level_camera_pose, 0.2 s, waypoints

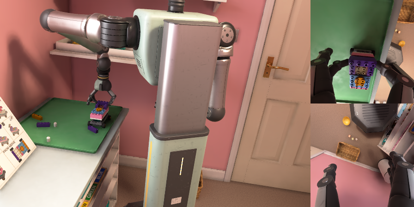R 137 624 1436, 0 100 0, -94 0 -33, 126, tips 0 -75 145, 23 74 147, 0 74 147, -23 74 147. L -241 614 1380, -1 100 5, 99 2 -11, 57, tips 0 38 138, 23 -78 145, 0 -36 140, -23 -77 145. Base. Camera 716, 3 39 92, 100 -9 0
R534656609500600500406500467126t500500500i500500500m500500500r500500500 L440653595499600505599502489057t500500500i500500500m500500500r500500500 B500500500

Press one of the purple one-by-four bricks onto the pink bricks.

L440654595499600505599501489042t500476493m500536488r500499500
